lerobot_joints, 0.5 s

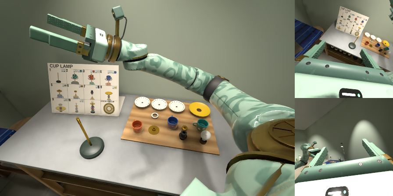R joints 66 48 -48 113 -4 15 -102, 511 -84 535, 32 84 44, 93 -37 3, 110. L joints 19 80 33 139 -104 85 -5, 385 278 469, 70 -48 -53, -56 -83 1, 110. Torso joints 332. Base. Head -39 40. Camera 134 -53 598, 59 -48 -64, -63 -78 0
{"right_j1.pos": 66.3, "right_j2.pos": 48.3, "right_j3.pos": -47.8, "right_j4.pos": 113.3, "right_j5.pos": -3.7, "right_j6.pos": 14.7, "right_j7.pos": -101.8, "right_grip.pos": 100, "left_j1.pos": 18.9, "left_j2.pos": 79.8, "left_j3.pos": 33.1, "left_j4.pos": 139.0, "left_j5.pos": -104.3, "left_j6.pos": 84.8, "left_j7.pos": -4.7, "left_grip.pos": 100, "t1.pos": 332.2, "forward.pos": 0.0, "left.pos": 0.0, "turn_left.pos": 0.0, "pan.pos": -39.1, "tilt.pos": 40.0}

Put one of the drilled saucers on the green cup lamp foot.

{"right_j1.pos": 65.4, "right_j2.pos": 55.1, "right_j3.pos": -52.5, "right_j4.pos": 120.6, "right_j5.pos": 28.6, "right_j6.pos": -26.5, "right_j7.pos": -108.9, "right_grip.pos": 100, "left_j1.pos": 19.2, "left_j2.pos": 80.1, "left_j3.pos": 33.1, "left_j4.pos": 138.8, "left_j5.pos": -104.0, "left_j6.pos": 84.6, "left_j7.pos": -4.6, "left_grip.pos": 100, "t1.pos": 330.8, "forward.pos": 0.0, "left.pos": 0.1, "turn_left.pos": 0.0, "pan.pos": -39.0, "tilt.pos": 40.0}
